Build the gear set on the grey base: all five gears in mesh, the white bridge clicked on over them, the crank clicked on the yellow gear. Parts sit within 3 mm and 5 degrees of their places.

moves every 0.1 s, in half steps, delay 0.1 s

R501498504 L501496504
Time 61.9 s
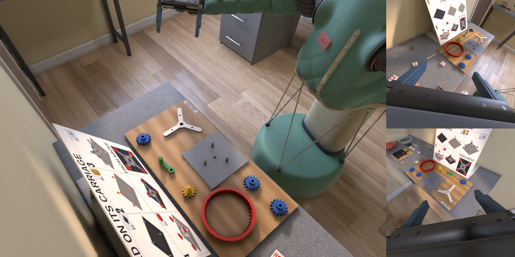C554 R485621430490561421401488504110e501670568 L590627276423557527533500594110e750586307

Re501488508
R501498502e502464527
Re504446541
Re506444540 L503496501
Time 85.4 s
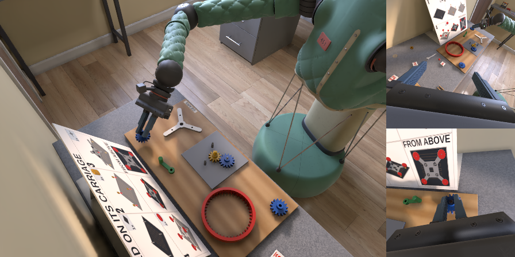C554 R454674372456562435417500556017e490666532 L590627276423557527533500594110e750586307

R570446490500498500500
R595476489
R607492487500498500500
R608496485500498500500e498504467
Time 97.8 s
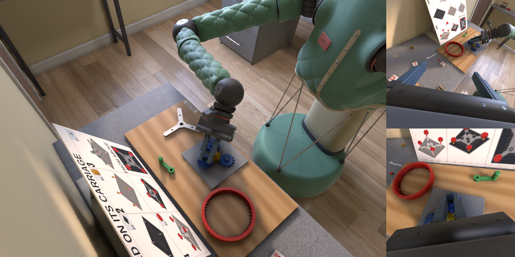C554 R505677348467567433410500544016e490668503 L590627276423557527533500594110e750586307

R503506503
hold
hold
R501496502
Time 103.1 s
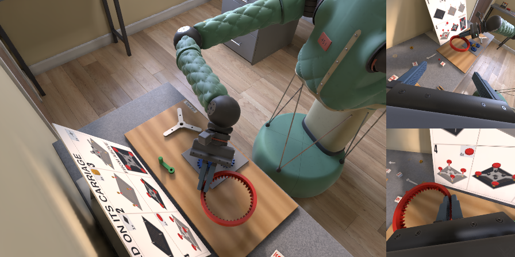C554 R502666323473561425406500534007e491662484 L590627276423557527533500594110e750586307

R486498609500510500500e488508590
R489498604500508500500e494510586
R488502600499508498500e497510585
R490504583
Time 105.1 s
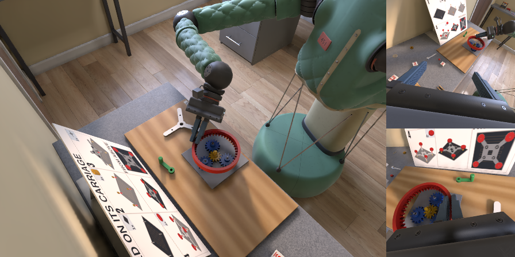C554 R497672361466560428410500543007e489668520 L590627276423557527533500594110e750586307

R501526502e504514499
R501516502e503512497
R501514504
R501512504
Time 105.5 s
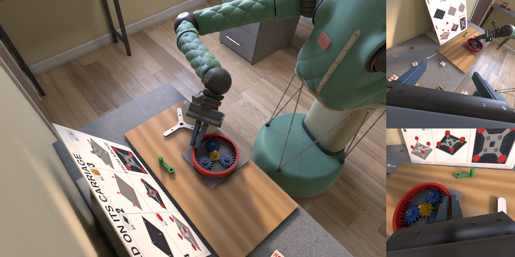C554 R497677361465560428410500543007e490671521 L590627276423557527533500594110e750586307

hold
hold
hold
R503498501500500500510
hold
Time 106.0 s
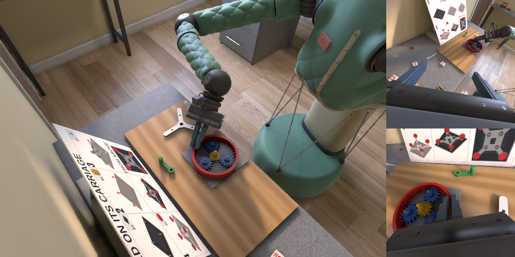C554 R497679362465560428410500543007e491672522 L590627276423557527533500594110e750586307

hold
hold
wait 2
R501476502
R497456505500502500505
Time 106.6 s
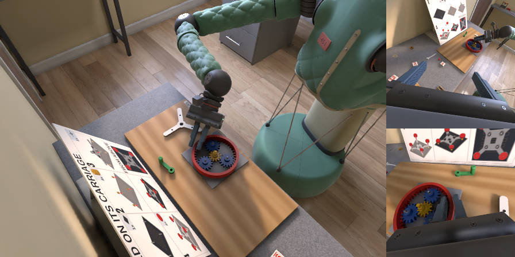C554 R497679361466560428410500543017e491672522 L590627276423557527533500594110e750586307

R488444523502512499500
R478448545502522499508
R469470560502528499500e497482524
R463490570502534499506
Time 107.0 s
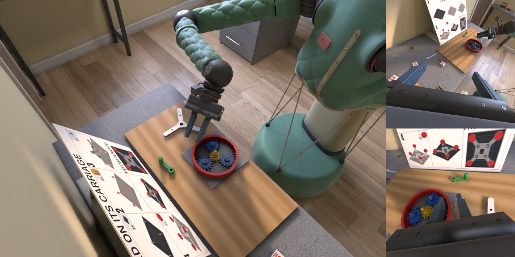C554 R495670366460561431414500550029e489668522 L590627276423557527533500594110e750586307

R463500570501534497500
R467504563501532497504
R471502555502528499500
R480502542502522499500
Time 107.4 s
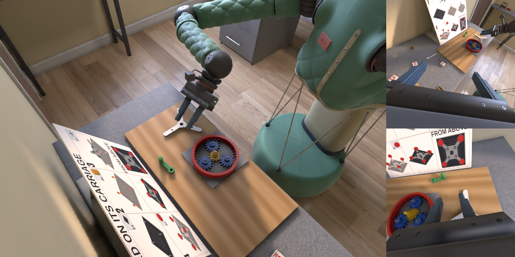C554 R487669380446562443428501569039e490667529 L590627276423557527533500594110e750586307

R485500532502516499500
R490500522502510499500e499492503
R496498514e499494503
hold
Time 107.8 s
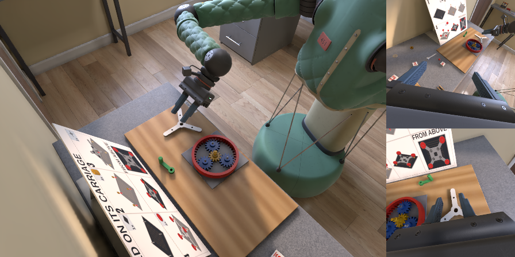C554 R483670386440563451437500578039e490667532 L590627276423557527533500594110e750586307

hold
hold
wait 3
R495516497500502500495
R489536491500502500491
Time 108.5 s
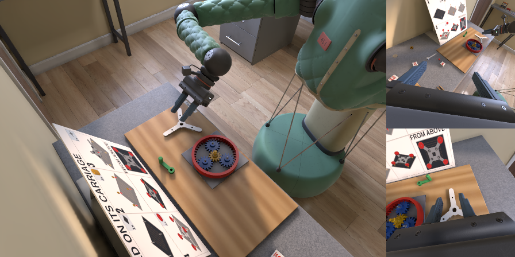C554 R483670387440563452437500578039e490667533 L590627276423557527533500594110e750586307

R487548492
R492546494
R496536499
R500526500
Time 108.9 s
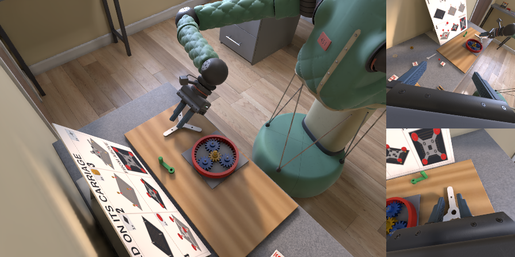C554 R481679385439563452438500579030e492672532 L590627276423557527533500594110e750586307

R501512502
hold
hold
R501496502500500500470
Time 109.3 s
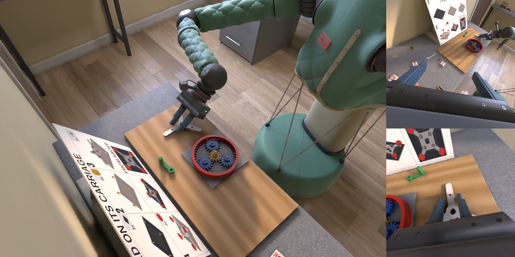C554 R481683385439563452438500579030e492674532 L590627276423557527533500594110e750586307

hold
hold
hold
hold
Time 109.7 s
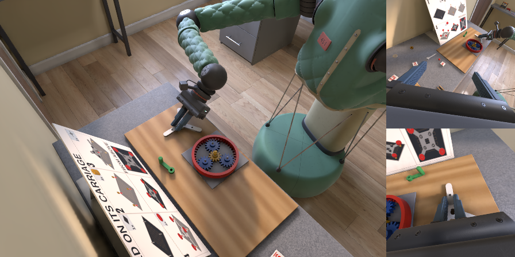C554 R480683384439564452438500579014e492674532 L590627276423557527533500594110e750586307

hold
R501478502
R503454501e491476490
R512432490e485464473
R523424474e483462453
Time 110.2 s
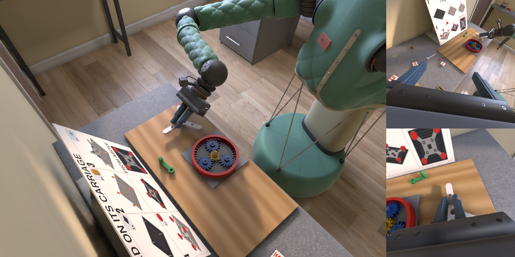C554 R481677384439563452438500578014e491672532 L590627276423557527533500594110e750586307

R541446451e487478425
R558470431e492492402
R566490423e498502394
R566494423e502502394
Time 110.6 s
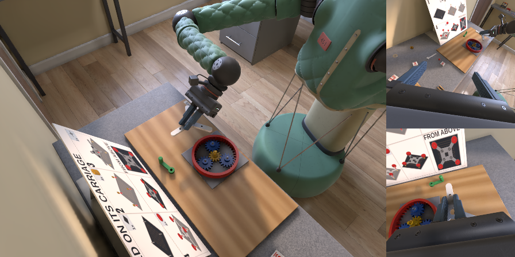C554 R490668373439564452438500579014e489666518 L590627276423557527533500594110e750586307

R564500425e506504400
R559500433
R550502444
R539506456
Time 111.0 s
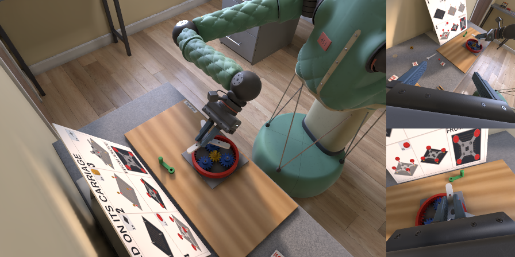C554 R503668357439564452438500579014e490666498 L590627276423557527533500594110e750586307

R526506471
R519504481
R510500491
R504498499
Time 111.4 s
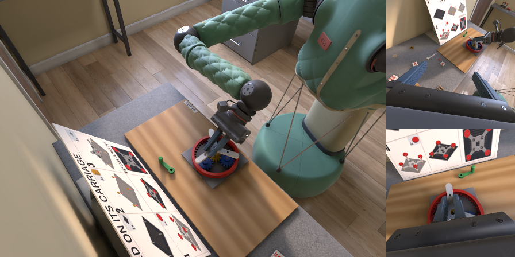C554 R508670351439564452438500579014e492667489 L590627276423557527533500594110e750586307

hold
hold
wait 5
R501506502
R501516502
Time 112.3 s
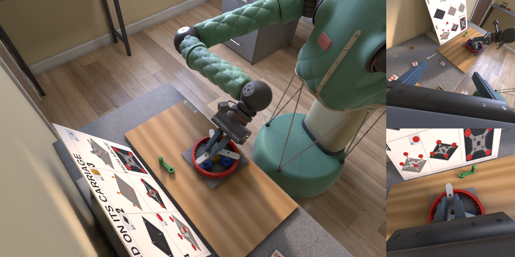C554 R508670351439564452438500578014e492667488 L590627276423557527533500594110e750586307

R501520502
R501516502
R501512502
R501510504
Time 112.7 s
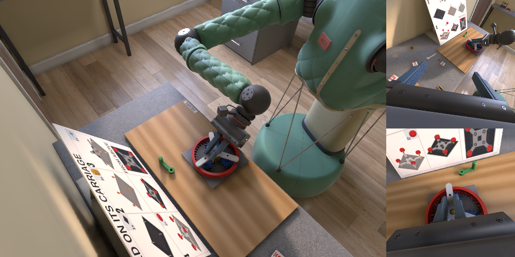C554 R508674351439564452438500579014e492670489 L590627276423557527533500594110e750586307

R501508502
hold
hold
R501506502
R501514502
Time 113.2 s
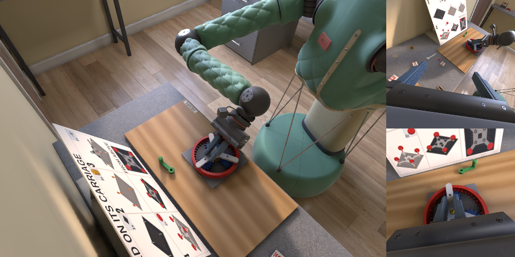C554 R508676351439563452438500579014e492671489 L590627276423557527533500594110e750586307

R501520502
R501526502
hold
hold
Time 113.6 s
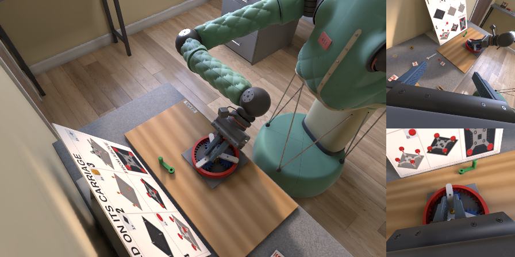C554 R508676351438561451438500579015e493672490 L590626276423557527533500594110e750586307

R501514502
R501504502
R501496502
R501490502
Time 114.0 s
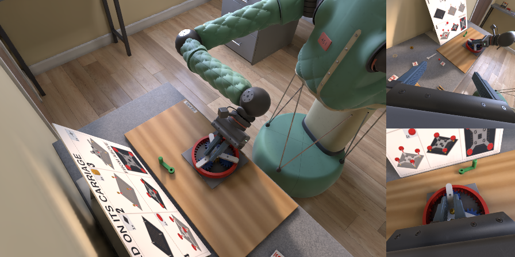C554 R508676351439563452438500578015e493672490 L589627276423557527533500594110e750586307

R501488502
hold
hold
hold
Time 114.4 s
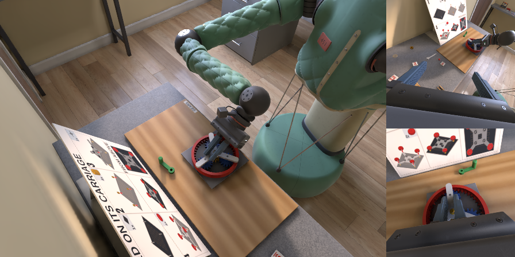C554 R508675351439564452438500579014e492671489 L590627276423557527533500594110e750586307

hold
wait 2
R501500502
R501504502500500500511
hold
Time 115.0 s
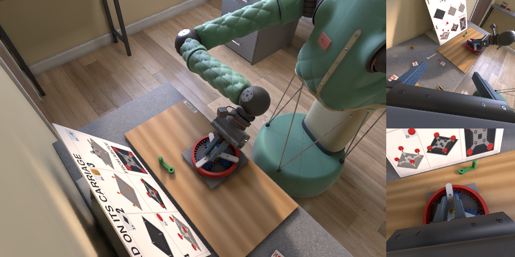C554 R508676351439564452438500579014e492671489 L590627276423557527533500594110e750586307

hold
hold
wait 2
R499476503500498500500e496484495
R496456501500494500503e493472498
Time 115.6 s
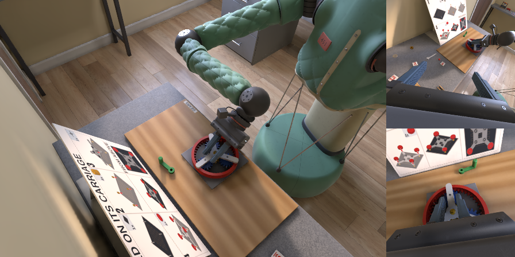C554 R508676351439564452438500579025e493671489 L590627276423557527533500594110e750586307

R485454498500482500500
R475470495502470499505
R467482496502462499500
R467490496500460500500
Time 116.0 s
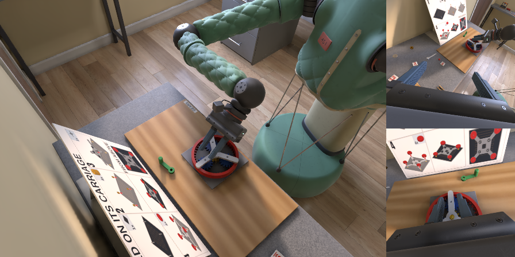C554 R505669350446564446429499570030e490666493 L590627276423557527533500594110e750586307

R471498494499460498500
R469500495499460498504
R470498497500462500500
R472498496500462500500
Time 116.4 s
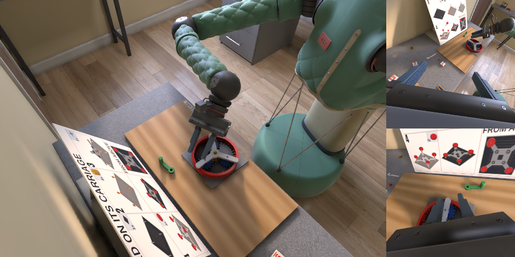C554 R498669348464565433412499547034e489665504 L590627276423557527533500594110e750586307

R472498496500462500500
R470500497500462500505
R470500499500462500500
R470500499502460499500
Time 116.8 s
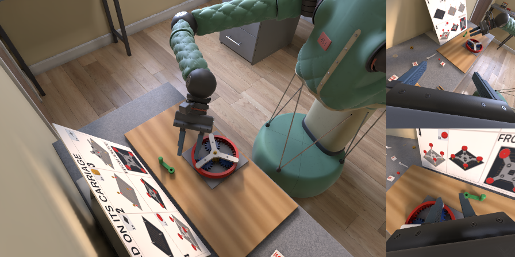C554 R492669347484565426402499521039e488663510 L590627276423557527533500594110e750586307

R470498499502460499500
R471498501500460500504
R473500500500464500500
R473500502502466499500
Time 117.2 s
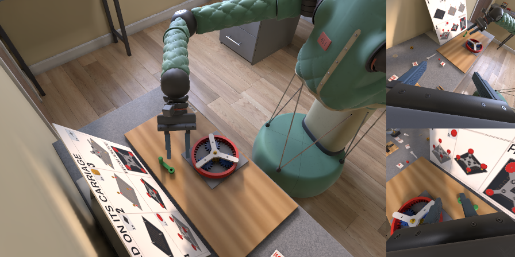C554 R485669346506566425400499492043e488662510 L590627276423557527533500594110e750586307

R477498501500470500500
R482496502500474500500
R490498501500482500500
R494496502500488500500
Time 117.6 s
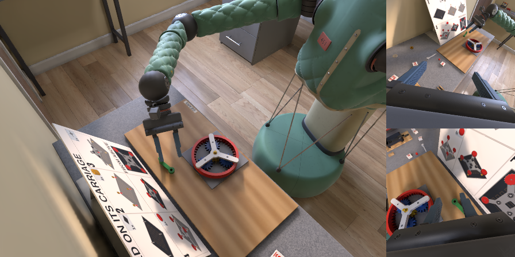C554 R480670346522567429405500470043e488663506 L590627276423557527533500594110e750586307

hold
hold
hold
hold
hold
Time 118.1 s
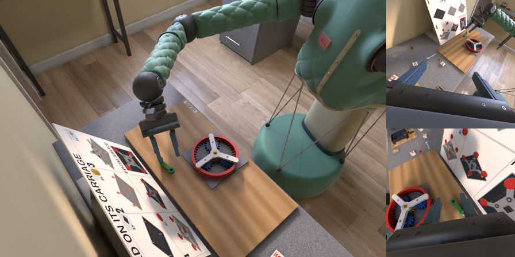C554 R479670346526567430406500465043e489664505 L590627276423557527533500594110e750586307

hold
R502516493500500500495
R506534486500500500491
R507548483
R507546487
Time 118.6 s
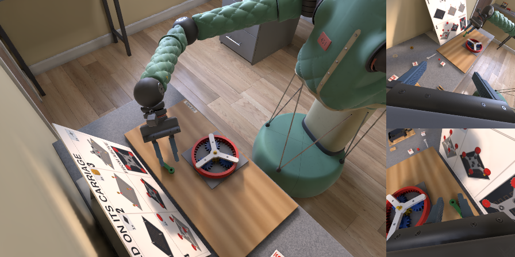C554 R479675344526567430406500465034e489666504 L590627276423557527533500594110e750586307

R505538494
R502524499
R503512501
hold
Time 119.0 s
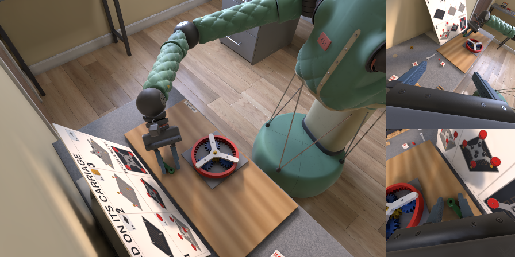C554 R480683342526567430406500465034e490670502 L590627276423557527533500594110e750586307

R501498504
R501498504500500500466
hold
hold
hold
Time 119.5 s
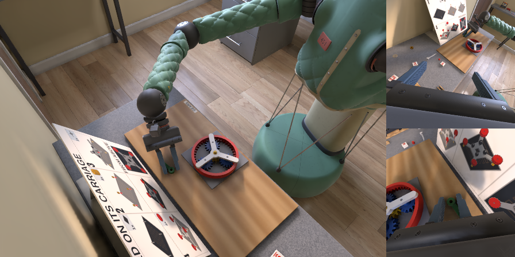C554 R480683343526567430406500465020e490670503 L590627276423557527533500594110e750586307

hold
hold
R501476502
R503454501500502500500
R513430507500508500500
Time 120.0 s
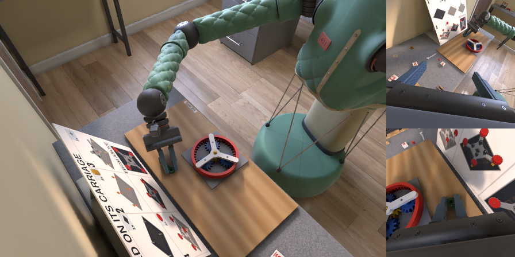C554 R480682342526567430406500465018e490670502 L590627276423557527533500594110e750586307

R526426511500518500500
R538444515498526501500
R549470516498532501500
R550490520500536500500
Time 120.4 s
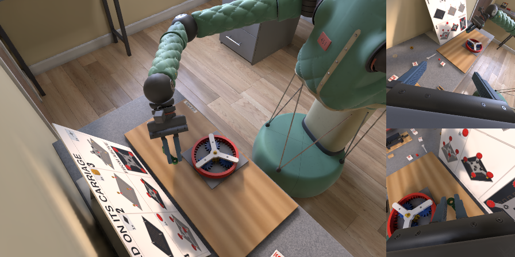C554 R485669344518567428403500476018e488662506 L590627276423557527533500594110e750586307

R552494519500536500500
R550496520500536500500
R552496519500536500500e498490501
R555498520500534500500
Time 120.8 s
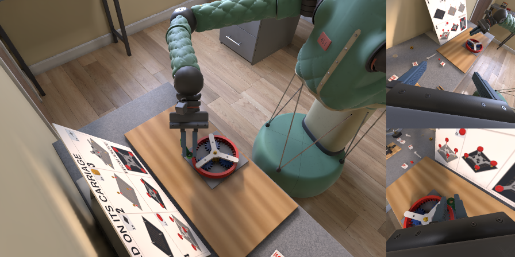C554 R495668348498567425400500503018e487659512 L590627276423557527533500594110e750586307

R560500523502530499500
R560506523501522497500
R552506519499514498500
R540508515
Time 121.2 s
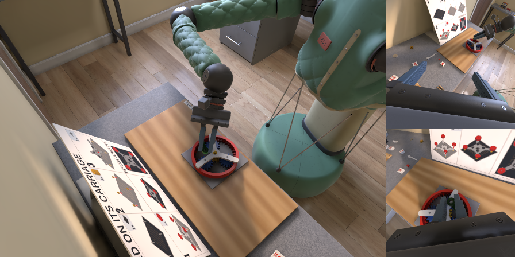C554 R507669352482567428403500524018e487659511 L590627276423557527533500594110e750586307

R528504510500502500500
R515500508
R508498504
hold
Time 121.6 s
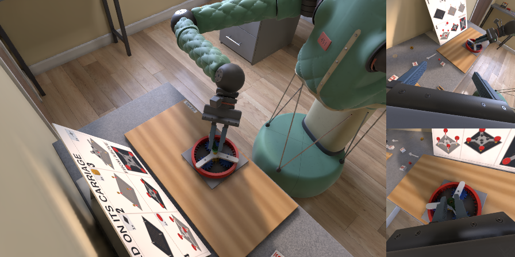C554 R513670354480567428404500527018e488661511 L590627276423557527533500594110e750586307

hold
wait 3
R500502500500498500500
R500508500501494502500e499500498
R500514500e500504500
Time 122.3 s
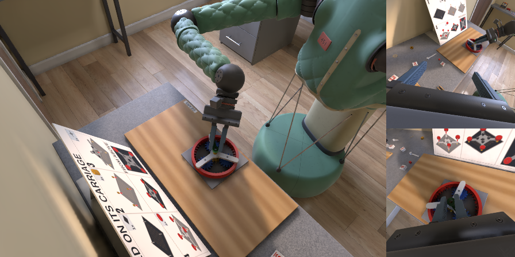C554 R513671354481567428403500526018e488662511 L590627276423557527533500594110e750586307

R501514502e501508502
R501508502
hold
hold
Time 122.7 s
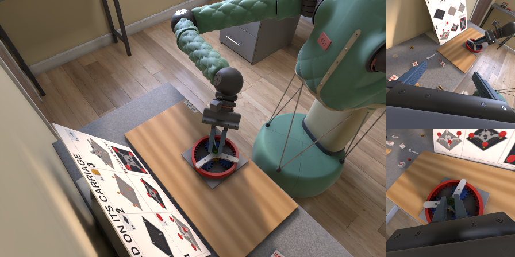C554 R513674354482567428403500524018e488662512 L590627276423557527533500594110e750586307

R501504504
R501512504
R501516502
R501520502
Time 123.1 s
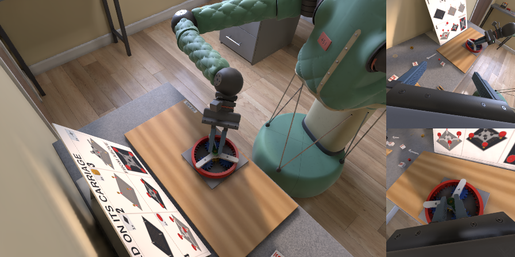C554 R513674354482566427403500524018e488663512 L590627276423557527533500594110e750586307

hold
R501518502
R501510502
R501500502
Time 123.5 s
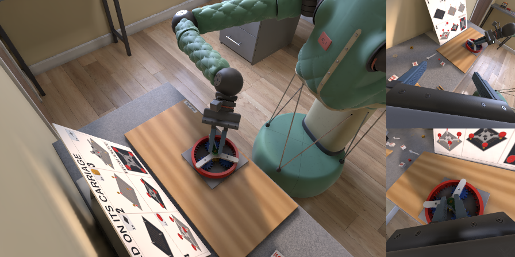C554 R513674354482566427403500524018e488663512 L590627276423557527533500594110e750586307

R501492502
R501486502
hold
R503490503
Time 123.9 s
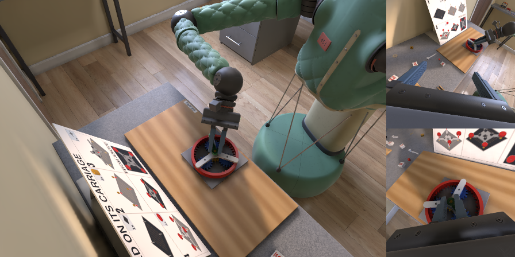C554 R513673354482567428403500524018e488662511 L589627276423557527533500594110e750586307

hold
hold
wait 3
R501502504
R501506502498500501512
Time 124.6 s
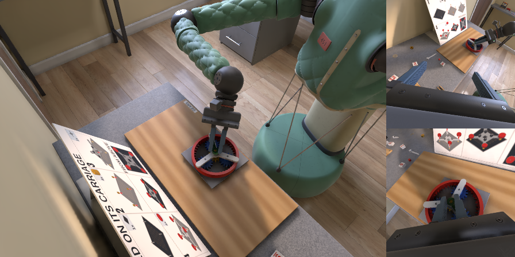C554 R513673354482567428403500524018e488662511 L590627276423557527533500594110e750586307

R501504502
hold
hold
R501494502
R501476502
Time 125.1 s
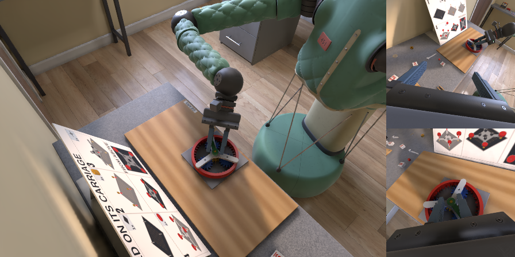C554 R513674354482567428403500524030e488663512 L590627276423557527533500594110e750586307

R501454504500500500509
R502428514500502500500e492458494
R504410526500504500527e490448503
R506414544498506501500e492452521
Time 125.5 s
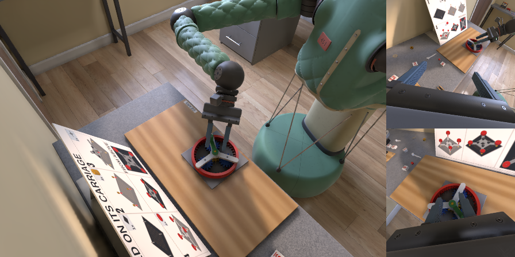C554 R513666355481567428403500525039e487658511 L590627276423557527533500594110e750586307

R506430559498508501528
R505440563496508501500
R507446561498508501516
R506454553498508501500
